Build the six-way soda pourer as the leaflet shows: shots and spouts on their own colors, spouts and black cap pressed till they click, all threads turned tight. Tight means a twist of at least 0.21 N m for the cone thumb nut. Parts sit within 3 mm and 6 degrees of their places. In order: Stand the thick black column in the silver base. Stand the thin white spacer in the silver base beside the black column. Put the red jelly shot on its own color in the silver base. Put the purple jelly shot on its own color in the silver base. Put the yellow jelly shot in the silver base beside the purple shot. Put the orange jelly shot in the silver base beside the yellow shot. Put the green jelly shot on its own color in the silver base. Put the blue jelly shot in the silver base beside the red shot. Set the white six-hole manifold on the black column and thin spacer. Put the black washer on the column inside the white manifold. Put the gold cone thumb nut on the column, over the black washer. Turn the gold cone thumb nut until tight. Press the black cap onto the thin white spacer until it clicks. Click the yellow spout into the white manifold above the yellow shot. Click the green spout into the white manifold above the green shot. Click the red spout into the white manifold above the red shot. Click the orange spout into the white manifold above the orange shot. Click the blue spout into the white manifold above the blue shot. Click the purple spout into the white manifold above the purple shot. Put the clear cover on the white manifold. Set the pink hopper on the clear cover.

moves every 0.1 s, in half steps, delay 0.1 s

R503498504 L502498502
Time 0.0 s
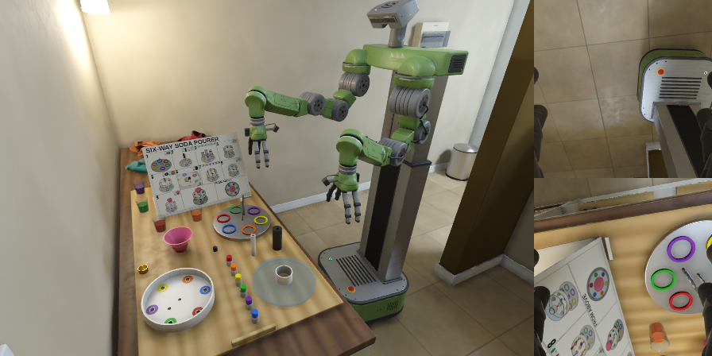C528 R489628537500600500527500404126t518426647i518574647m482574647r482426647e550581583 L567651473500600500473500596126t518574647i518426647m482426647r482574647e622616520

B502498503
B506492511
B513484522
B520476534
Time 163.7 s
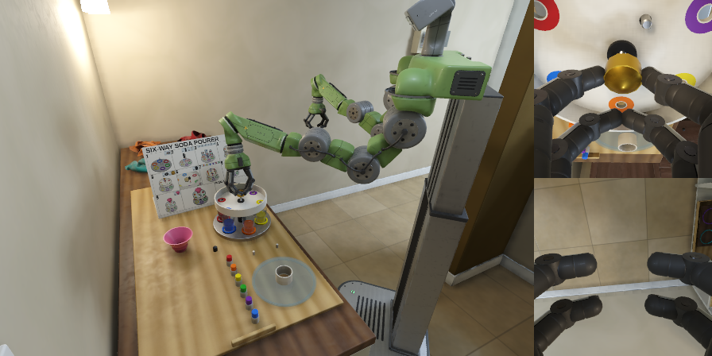C528 R569635654500600500405500468034t519475630i518525630m482524630r482475630e610594592 L475642488512595473592500539024t519519646i518480647m482493642r482506642e540591480

hold
L499498496500498502500
hold
L501498496500500500500
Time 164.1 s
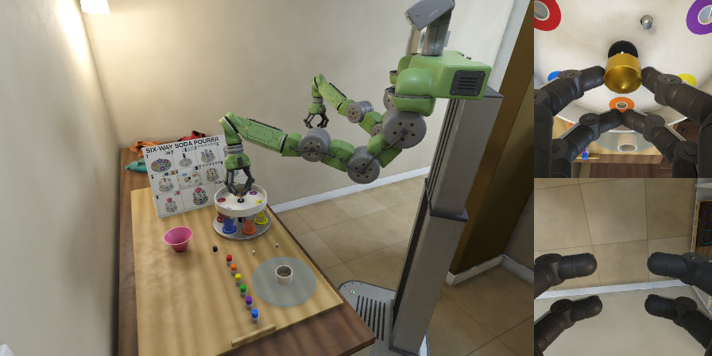C528 R569635654500600500405500468034t519475630i518525630m482524630r482475630e610594592 L474642488511596473592500540024t519519646i518480647m482493642r482506642e540592480

L503498495
hold
hold
L502500498496500499500
L502502498489500498500
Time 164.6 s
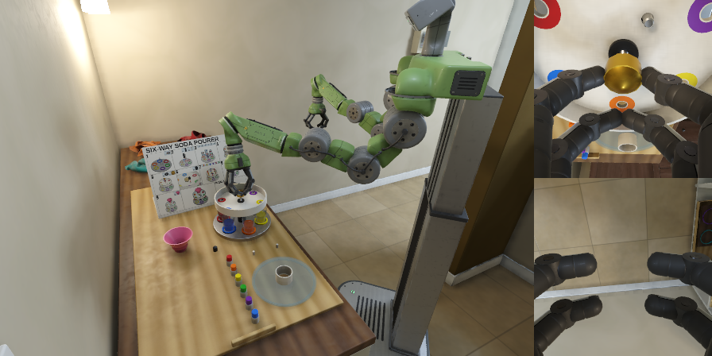C528 R569635654500600500405500468034t519475630i518525630m482524630r482475630e610594592 L474642488512595473592500539024t519519646i518480647m482493642r482506642e540592480

L504508497
L504514499
L504518497
L502518498
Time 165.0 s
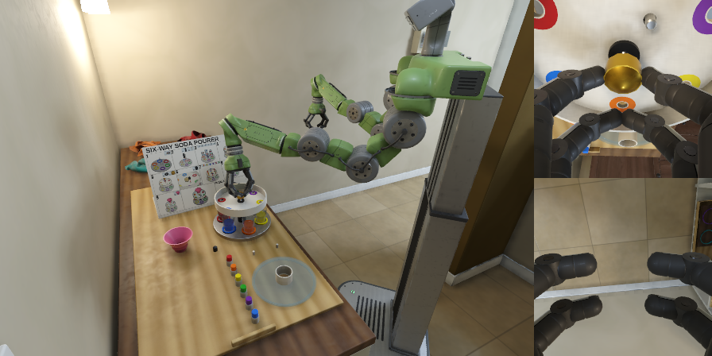C528 R569635654500600500405500468034t519475630i518525630m482524630r482475630e610594592 L474644487513594468592501539024t519519646i518480647m482493642r482506642e539592481

L502510498
hold
hold
Lt500491497i500513496r500498499
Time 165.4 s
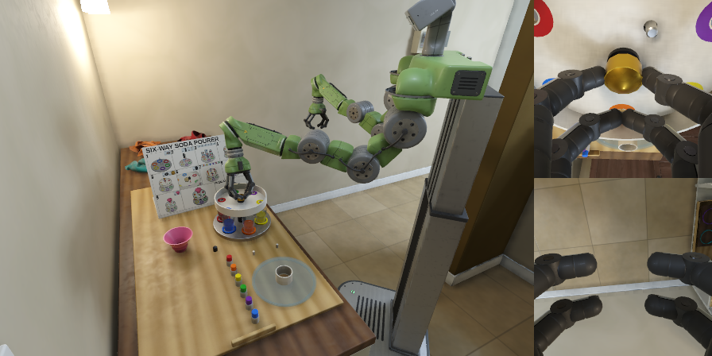C528 R569635654500600500405500468034t519475630i518525630m482524630r482475630e610594592 L474646488513594468592501539024t519520646i518480647m482493642r482506642e539594481

Lt500497499i500504499m500501500r500499500
Lt500501500i500499500m500499500r500501500
Lt500501500i500499500r500501500
Lt500502500i500498500m500498500r500502500
Lt500502500i500498500m500497500r500503500
Lt500505500i500495500m500491501r500509501
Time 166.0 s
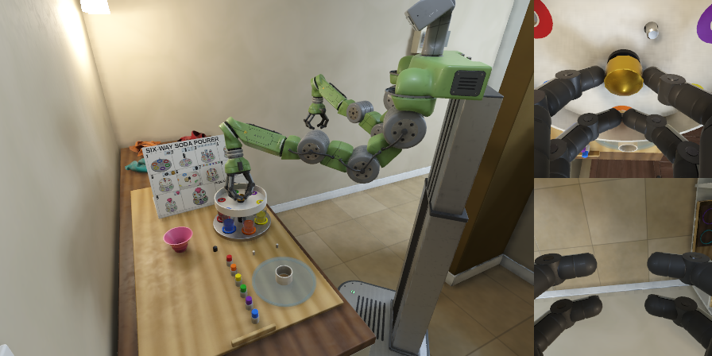C528 R569635654500600500405500468034t519475630i518525630m482524630r482475630e610594592 L474646488513594468592501539029t519523647i518477647m482491642r482509643e539594481

Lt500506500i500495500m500486503r500515503
Lt500503500m500486503r500515503
Lm500490503
Lm500494502r500506502
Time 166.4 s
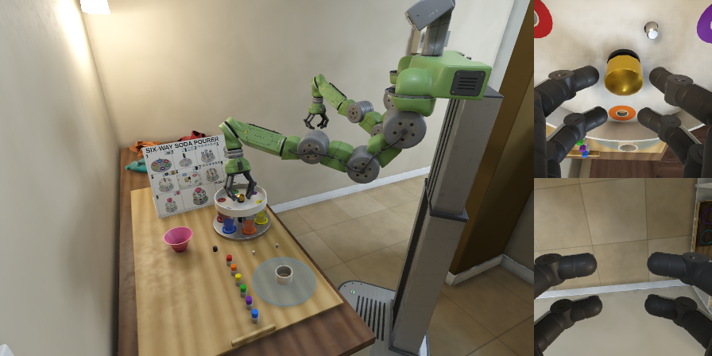C528 R569635654500600500405500468034t519475630i518525630m482524630r482475630e610594592 L474646488513594468592501539039t519528647i518473647m482478645r482523645e539594481

Lr500503501
Lm500498500
Lr500501500
Lr500501500
hold
L502490500504500501500
L502482502513500504500
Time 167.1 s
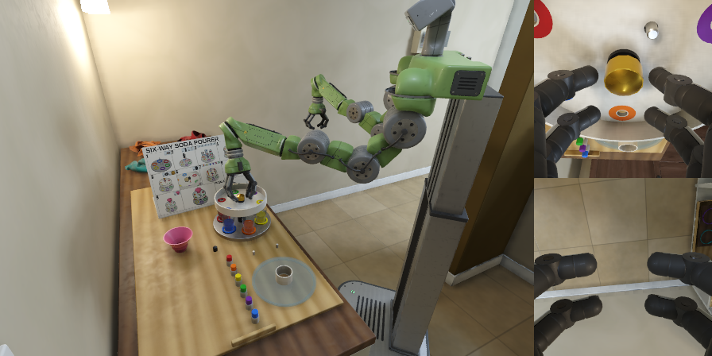C528 R569635654500600500405500468034t519475630i518525630m482524630r482475630e610594592 L474646488513594469592501539039t519527647i518473647m482473646r482527647e539594481

L499488504526500510500
L497496507537498514500t500497500i500504500m500502500r500497500
L497500505537492516500t500495500i500506500m500505500r500495500
L499500504531482515500t500495500r500495500
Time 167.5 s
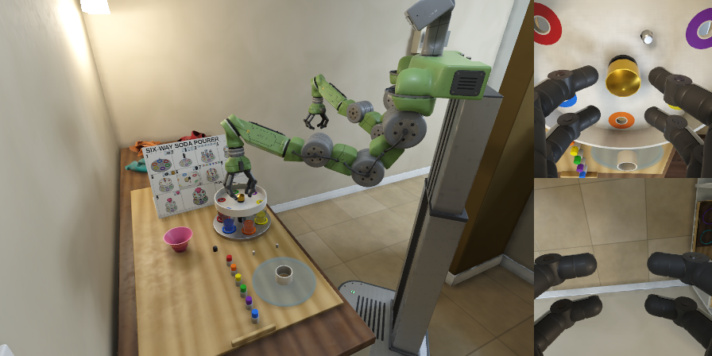C528 R569635655500600500405500468034t519475630i518525630m482524630r482475630e610594592 L474644490506599485592500540037t519527647i518473647m482473646r482527647e543596476

Re496498503 L500502502520462509500t500495500i500504500m500505500r500495500e510518484
L500500500507442503500t500498499i500504499r500497499
L500500500500430500500t500494498i500510497m500508498r500491497
L502498500500428500500t500499500i500502500m500501500r500499500
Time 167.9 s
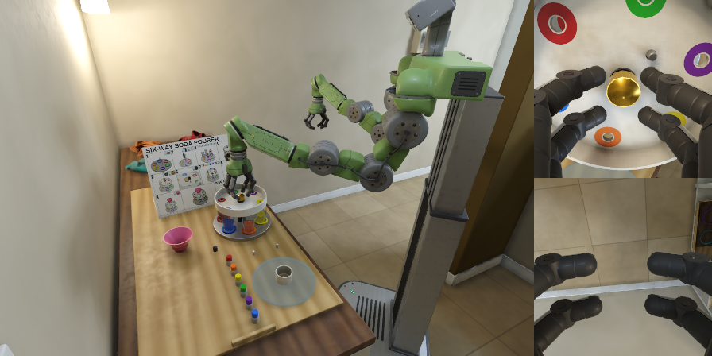C528 R569635654500600500405500468034t519475630i518525630m482524630r482475630e610594592 L473645491500600500577500563025t519520646i518479647m482479646r482521646e546600472

L504498497500438500500t500496499i500506498m500506498r500494499
L504500497500452500500t500502501i500496501m500498501r500503501
L502508498500470500500r500503501
L502516498500486500500t500500501i500500501m500500501r500500501
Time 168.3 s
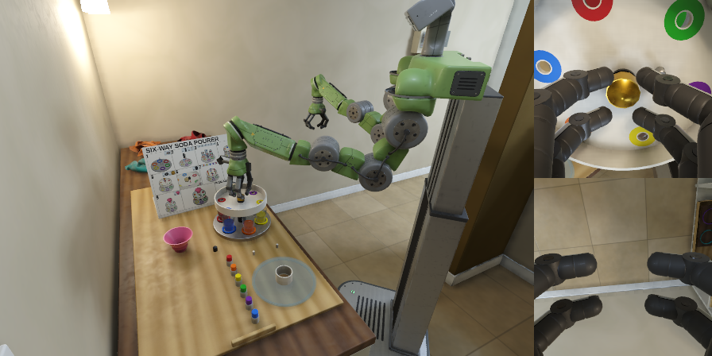C528 R569635654500600500405500468034t519475630i518525630m482524630r482475630e610594592 L473645491500600500541500591017t519517645i518485645m482483645r482516645e547596472

L502514498t500496501i500503501m500504501r500497501
hold
Lt499495500i500504500m500505500r500495500
Lt499494500i500505500m500506500r500495500
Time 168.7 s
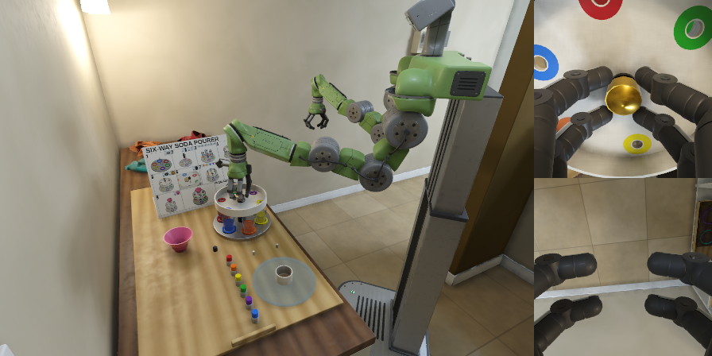C528 R569635654500600500405500468034t519475630i518525630m482524630r482475630e610594592 L473647491500600500535500594015t519516647i518484647m482484647r482516647e547597472

Lt500494500i500505500m500506500r500495500
Lt500497500i500505500m500505500r500495500
Lt500498499i500502499m500503499r500498499
L502500498500498500500t500494497i500508496m500509496r500492496
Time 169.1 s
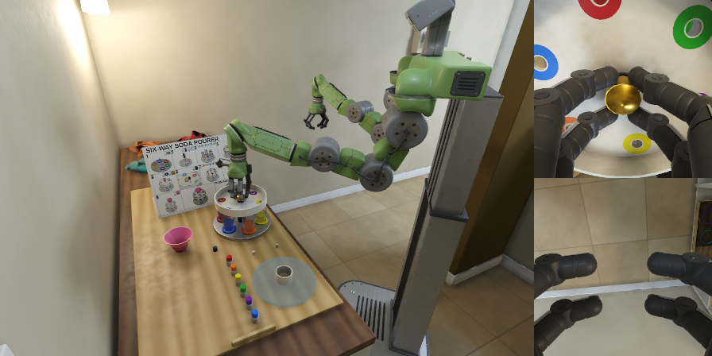C528 R569635654500600500405500468034t519475630i518525630m482524630r482475630e610594592 L473647491500600500535500594006t518511647i518489647m482489648r482512647e547597472

Lt500489495i500513494m500515493r500486494
Lt500491496i500511495m500512494r500489495
Li500510496m500512495r500489496
hold
hold
